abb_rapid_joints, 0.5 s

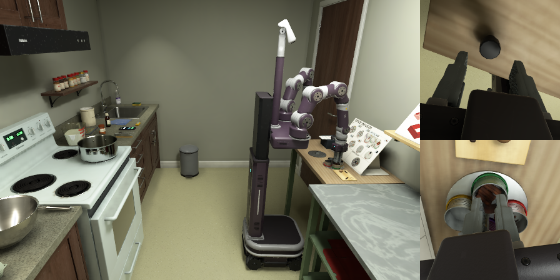R joints -15 19 50 98 1 13 85, 360 -106 58, 1 1 -100, -95 -33 -1, 16. L joints 39 23 30 127 -34 0 10, 250 344 84, 0 0 -100, 27 -96 0, 54. Torso joints 790. Base. Camera -459 -1726 808, -2 94 -35, 100 2 0
T_ROB_R: MoveAbsJ [-15.0,18.9,50.2,97.6,1.4,12.8,84.5], vmax, fine, tool0;
T_ROB_R: g_MoveTo 16.4;
T_ROB_L: MoveAbsJ [39.0,22.5,30.1,127.2,-33.5,0.1,10.4], vmax, fine, tool0;
T_ROB_L: g_MoveTo 53.9;
Set_torso [789.6];
Set_base [0.0,0.0,0.0];

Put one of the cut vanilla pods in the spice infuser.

T_ROB_R: MoveAbsJ [-0.1,20.0,47.3,95.3,-0.2,17.0,83.8], vmax, fine, tool0;
T_ROB_R: g_MoveTo 13.4;
T_ROB_L: MoveAbsJ [39.1,22.6,30.0,127.3,-33.5,0.1,10.3], vmax, fine, tool0;
Set_base [-0.2,0.0,0.0];
